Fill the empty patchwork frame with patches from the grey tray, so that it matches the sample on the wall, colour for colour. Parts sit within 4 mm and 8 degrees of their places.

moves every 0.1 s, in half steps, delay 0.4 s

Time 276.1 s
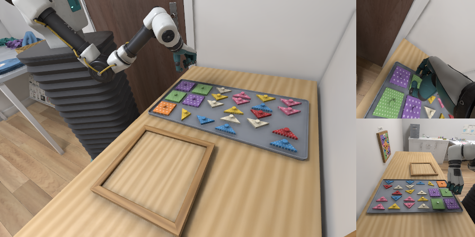C540 R498581426500600500557500582011t517529606i518565608m506544574r490540566l479539560e415565419

R475496393
R476498394
R475498393
R476496394
R476496391
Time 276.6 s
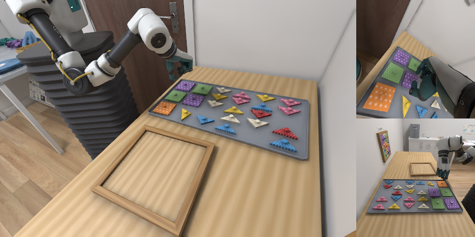C540 R492578399500600500557500582011t517529606i518565608m506544574r490540566l479539560e409562387

R476496394
R475496393
R476498394
R477496395
R479496405
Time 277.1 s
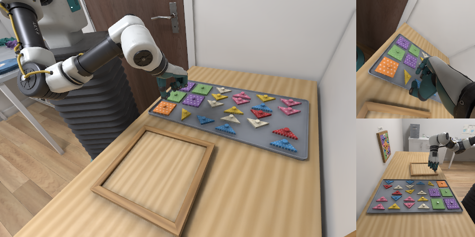C540 R486578371500600500557500582011t517529606i518565608m506544574r490540566l479539560e399548361

R480496418
R486498441
R489496458
R493496479
R496496493
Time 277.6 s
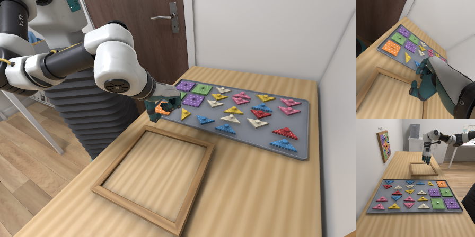C540 R481578345500600500557500582011t517529606i518565608m506544574r490540566l479539560e394534349

hold
hold
R504496530
R511498559
R516500589
R518498600
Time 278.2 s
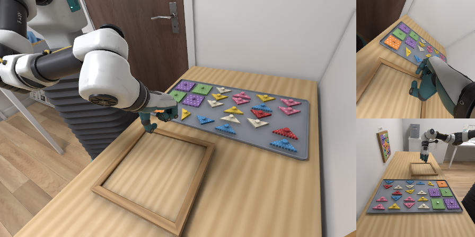C540 R479578337500600500557500582011t517529606i518565608m506544574r490540566l479539560e395531348

R520500607
R520502607
R521506609
R521506609
R521508609
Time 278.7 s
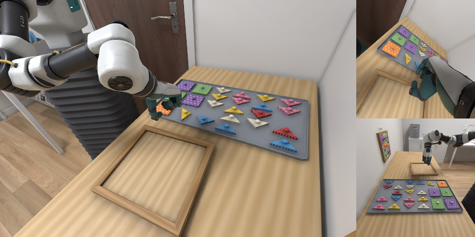C540 R482579352500600500557500582011t517529606i518565608m506544574r490540566l479539560e394536351

R521510609
R520512607
R520514607
R520516607
R521520606
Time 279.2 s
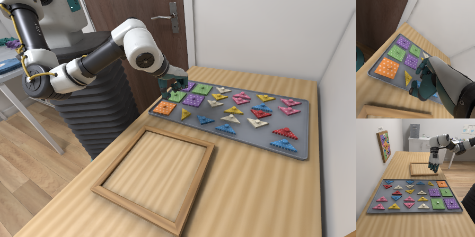C540 R488581379500600500557500582011t517529606i518565608m506544574r490540566l479539560e400551366

R520524605
R518528603
R518532600
R518540598
R514546582
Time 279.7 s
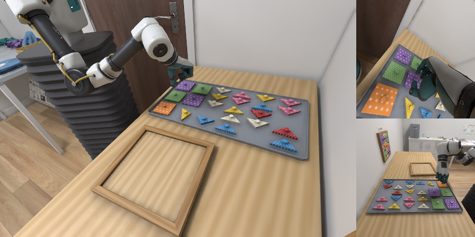C540 R493585406500600500557500582011t517529606i518565608m506544574r490540566l479539560e409564393

R511546562
R504542538
R501534521
R500520508
hold
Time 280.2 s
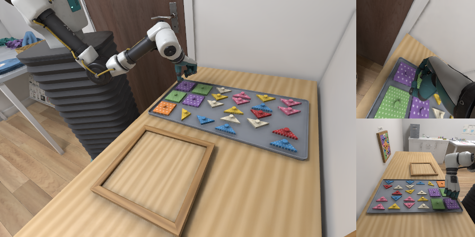C540 R498595430500600500557500582011t517529606i518565608m506544574r490540566l479539560e412567420

R499498501
hold
hold
R499494501
R499486501
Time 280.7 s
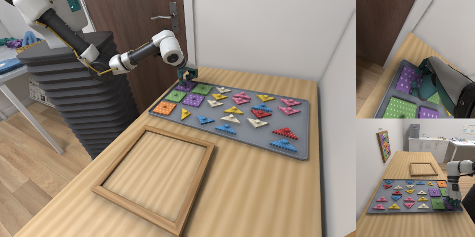C540 R499603435500600500557500582011t517529606i518565608m506544574r490540566l479539560e411567425

R499466501
R499444501
R499430496
R494424486
R490422462
R486424441
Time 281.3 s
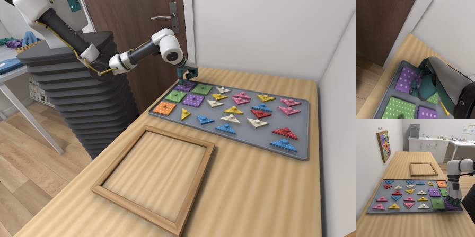C540 R499600435500600500557500582011t517529606i518565608m506544574r490540566l479539560e412567425

R482442417
R477464404
R475484395
R475492393
R476496394
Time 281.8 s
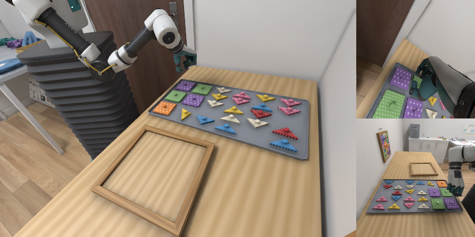C540 R498583428500600500557500582011t517529606i518565608m506544574r490540566l479539560e415565419

R476496394
R476498394
R476498391
R476498394
R476496394
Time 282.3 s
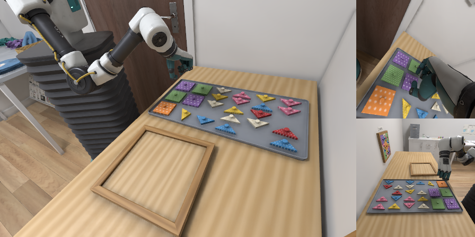C540 R492578401500600500557500582011t517529606i518565608m506544574r490540566l479539560e409562387

R475496393
R475496393
R476498391
R477496395
R480496407
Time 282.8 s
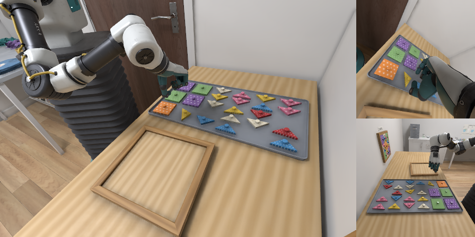C540 R487578374500600500557500582011t517529606i518565608m506544574r490540566l479539560e398548361

R482496419
R484496439
R487496459
R493496479
hold
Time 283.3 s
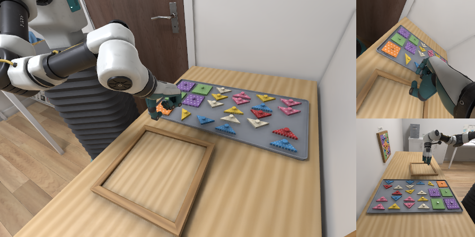C540 R481578347500600500557500582011t517529606i518565608m506544574r490540566l479539560e394534349

hold
hold
R504496530
R511498559
R514498588
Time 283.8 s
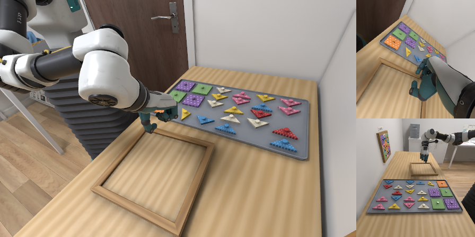C540 R479578337500600500557500582011t517529606i518565608m506544574r490540566l479539560e395531348

R518500600
R520502607
R521502609
R521504609
R521506609
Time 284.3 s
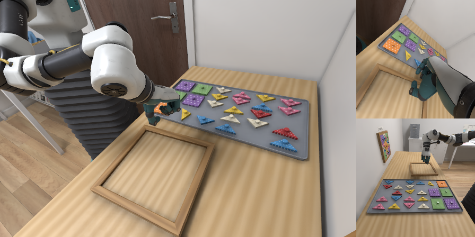C540 R481578347500600500557500582011t517529606i518565608m506544574r490540566l479539560e394534349

R521508609
R521510609
R521512606
R520514607
R518516606
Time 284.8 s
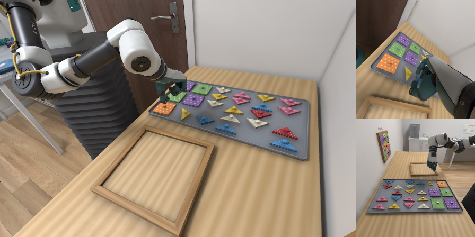C540 R487580373500600500557500582011t517529606i518565608m506544574r490540566l479539560e398548361

R518520606
R520524605
R520528605
R518534600
R517540596
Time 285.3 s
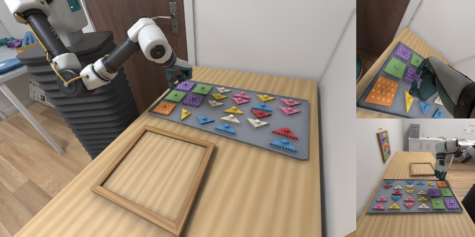C540 R492584400500600500557500582011t517529606i518565608m506544574r490540566l479539560e407563387

R516544581
R511544562
R506542540
R501536521
R500520508
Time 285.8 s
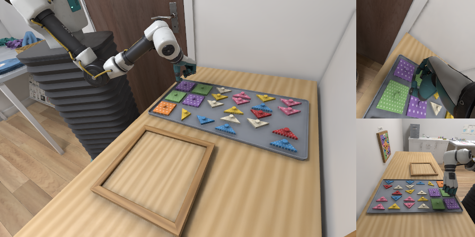C540 R497593426500600500557500582011t517529606i518565608m506544574r490540566l479539560e412567416

hold
hold
hold
R499494501
R499488501
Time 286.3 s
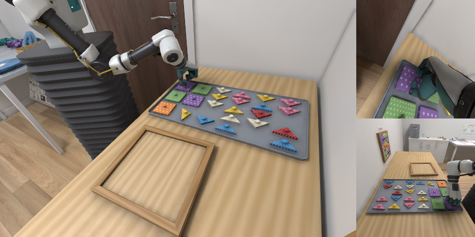C540 R499603435500600500557500582011t517529606i518565608m506544574r490540566l479539560e411567425

R499466501
R499442501
R497428497
R494426486
R492424463
R487424439
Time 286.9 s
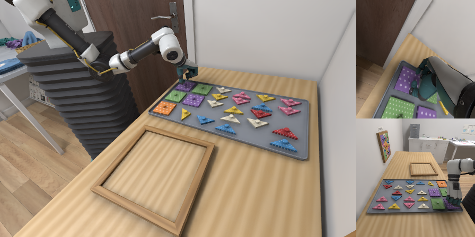C540 R499599435500600500557500582011t517529606i518565608m506544574r490540566l479539560e412567425

R480440415
R476464402
R476486397
R475492393
R476496394
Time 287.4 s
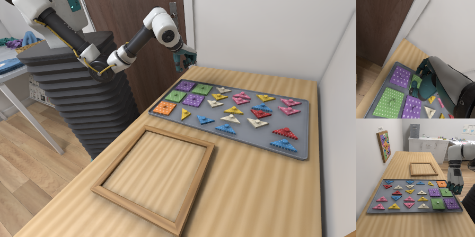C540 R498581426500600500557500582011t517529606i518565608m506544574r490540566l479539560e415565419

R476496394
R476498394
R476498394
R476496394
R476496391
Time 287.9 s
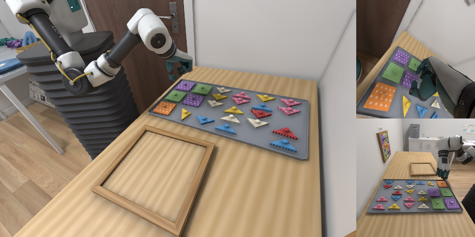C540 R492578399500600500557500582011t517529606i518565608m506544574r490540566l479539560e409562387

R476496394
R476498394
R476498394
R476496397
R479494405
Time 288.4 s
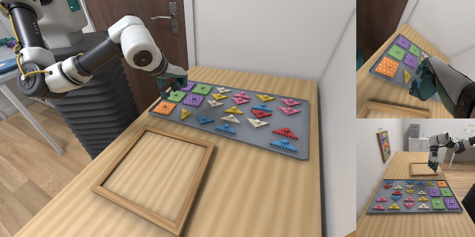C540 R486578371500600500557500582011t517529606i518565608m506544574r490540566l479539560e398548361

R482496419
R486496438
R489498458
R492496477
hold
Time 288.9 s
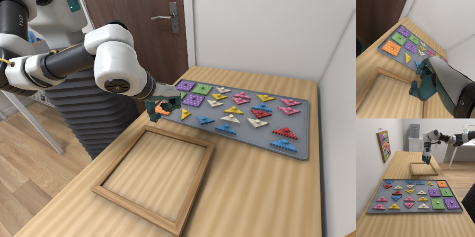C540 R481578345500600500557500582011t517529606i518565608m506544574r490540566l479539560e394534349

hold
hold
R504496530
R511498559
R516498586
R518498600
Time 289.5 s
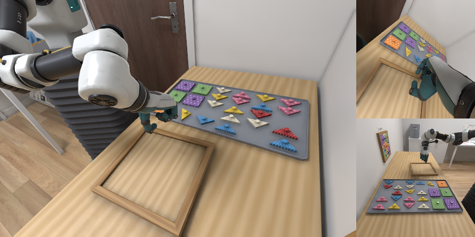C540 R479578337500600500557500582011t517529606i518565608m506544574r490540566l479539560e395531348

R521502609
R521504609
R523504607
R521504609
R521508609
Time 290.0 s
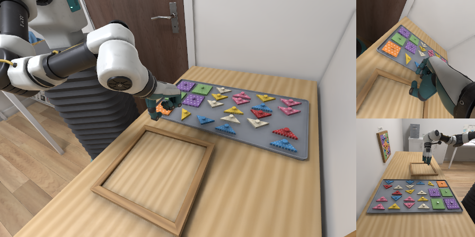C540 R482579352500600500557500582011t517529606i518565608m506544574r490540566l479539560e394536351

R520510607
R520512607
R521514606
R521518606
R520520605
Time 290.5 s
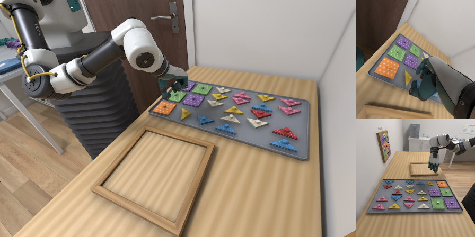C540 R488581379500600500557500582011t517529606i518565608m506544574r490540566l479539560e400551365

R518522606
R518528603
R518534600
R517540596
R514544582
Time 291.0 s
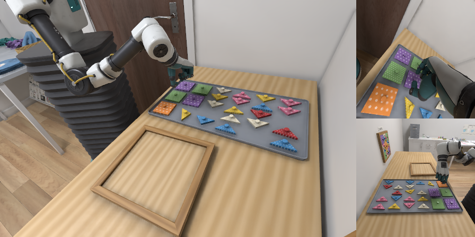C540 R493586405500600500557500582011t517529606i518565608m506544574r490540566l479539560e409564393

R511546565
R507542538
R501534521
R499520507
R499506504
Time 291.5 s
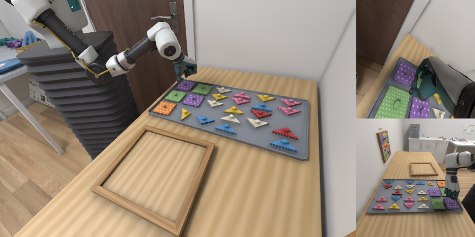C540 R498595430500600500557500582011t517529606i518565608m506544574r490540566l479539560e412567420

hold
hold
R499496501
R499494501
R499492501
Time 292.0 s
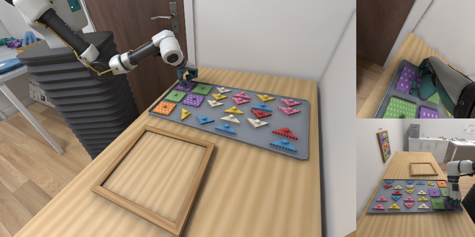C540 R499603435500600500557500582011t517529606i518565608m506544574r490540566l479539560e411567425

R499478501
R499454501
R499436499
R496428493
R493424476
R489420452
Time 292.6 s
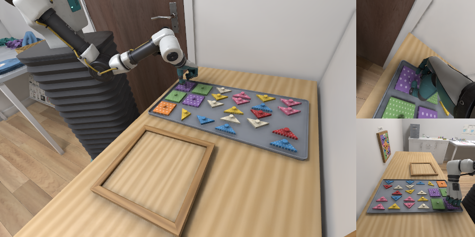C540 R499600435500600500557500582011t517529606i518565608m506544574r490540566l479539560e412567425

R483432426
R479454408
R477476398
R475488393
R475496395
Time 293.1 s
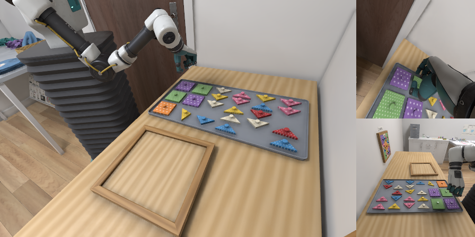C540 R498582428500600500557500582011t517529606i518565608m506544574r490540566l479539560e415566421

R475496393
R476496391
R476496394
R476498394
R477496395
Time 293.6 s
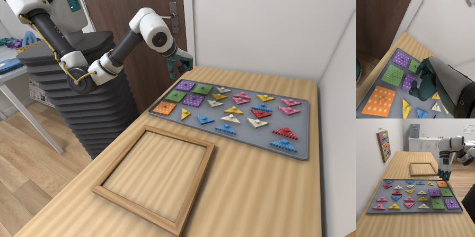C540 R492578402500600500557500582011t517529606i518565608m506544574r490540566l479539560e410563391

R476498394
R476496391
R476498394
R476496394
R477496398
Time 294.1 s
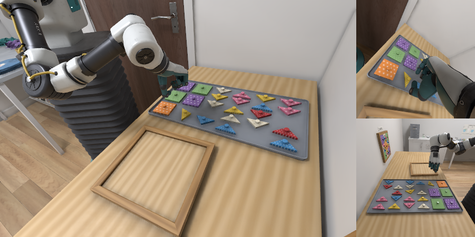C540 R487578374500600500557500582011t517529606i518565608m506544574r490540566l479539560e399549363

R480496409
R483496429
R486496449
R492496469
hold
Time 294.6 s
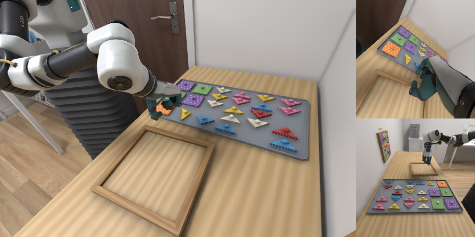C540 R481578347500600500557500582011t517529606i518565608m506544574r490540566l479539560e394535350

hold
R497496503
hold
R499496507
R504496530
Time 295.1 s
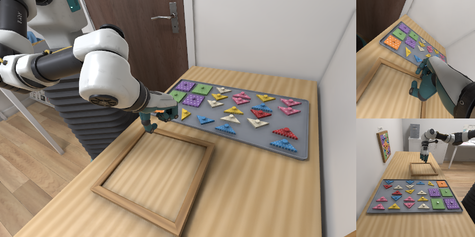C540 R479578337500600500557500582011t517529606i518565608m506544574r490540566l479539560e395531348

R510498558
R516498583
R518500600
R520502607
R521502609
R521504609
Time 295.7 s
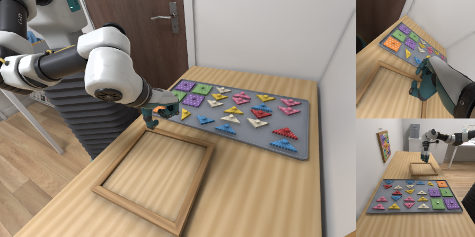C540 R480578342500600500557500582011t517529606i518565608m506544574r490540566l479539560e394533349

R521506609
R521508606
R521508609
R520512607
R520514607
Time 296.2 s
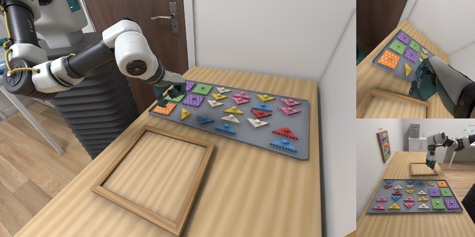C540 R485580368500600500557500582011t517529606i518565608m506544574r490540566l479539560e397545358

R520516605
R520520605
R520524605
R518528603
R518534603
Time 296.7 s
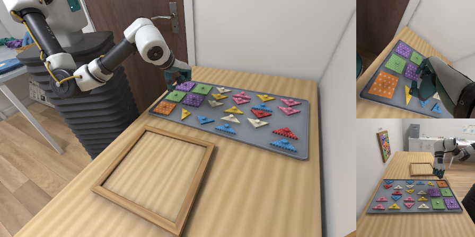C540 R491583395500600500557500582011t517529606i518565608m506544574r490540566l479539560e405560381

R517540596
R514544582
R511546562
R507542538
R501536521
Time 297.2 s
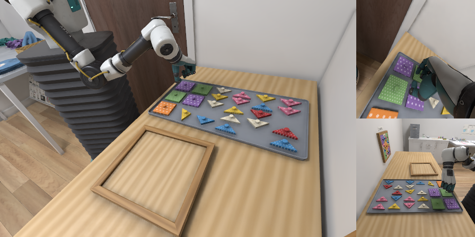C540 R496590421500600500557500582011t517529606i518565608m506544574r490540566l479539560e411567411

R500520508
R499506504
hold
hold
hold
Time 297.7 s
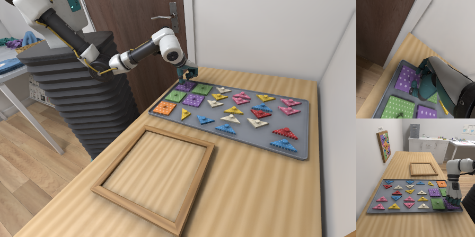C540 R499602435500600500557500582011t517529606i518565608m506544574r490540566l479539560e412567425

R499494501
R499488501
R499466501
R497444500
R496428496
R494426486
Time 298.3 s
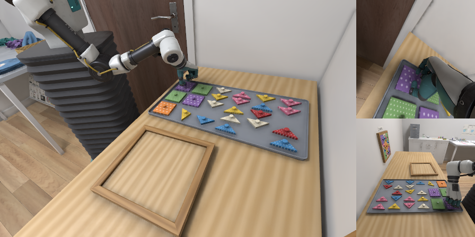C540 R499603435500600500557500582011t517529606i518565608m506544574r490540566l479539560e411567425

R492424463
R487424439
R482442417
R477464404
R475484395
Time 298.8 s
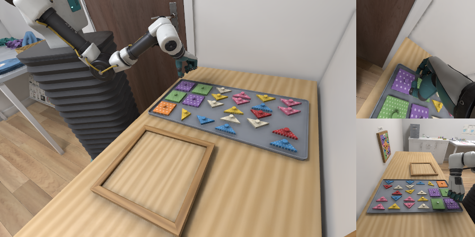C540 R499590434500600500557500582011t517529606i518565608m506544574r490540566l479539560e414566425

R476492394
R476498394
R476496394
R475498393
R475496393
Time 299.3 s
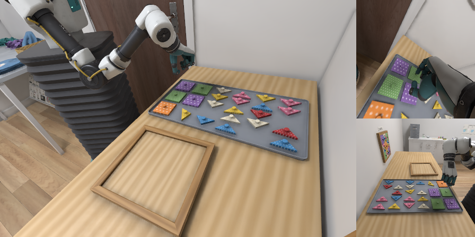C540 R495578412500600500557500582011t517529606i518565608m506544574r490540566l479539560e413564400

R476498394
R476496394
R476496394
R476496394
R476498394
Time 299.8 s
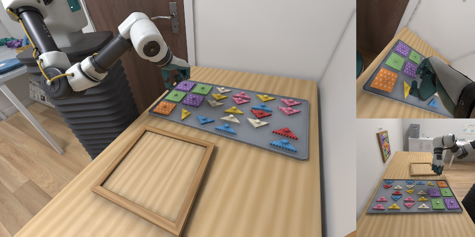C540 R489578385500600500557500582011t517529606i518565608m506544574r490540566l479539560e402554370

R477496395
R479496405
R480496421
R484496439
R489496458
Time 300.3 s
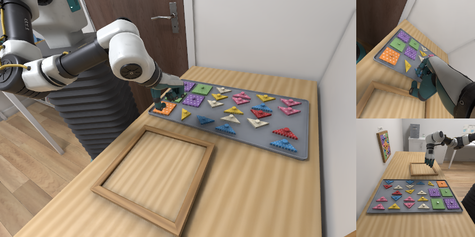C540 R483578357500600500557500582011t517529606i518565608m506544574r490540566l479539560e395538352

R493496479
hold
hold
hold
R504498530
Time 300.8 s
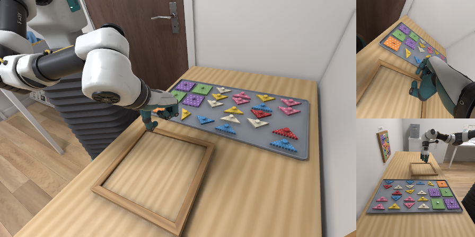C540 R479578338500600500557500582011t517529606i518565608m506544574r490540566l479539560e395531348

R511498559
R516498586
R518498600
R520502607
R521502609
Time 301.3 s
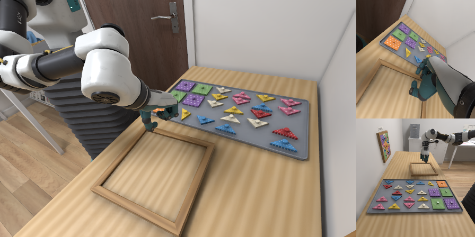C540 R480579340500600500557500582011t517529606i518565608m506544574r490540566l479539560e395532348

R521504609
R521506609
R521508609
R520510607
R520512607
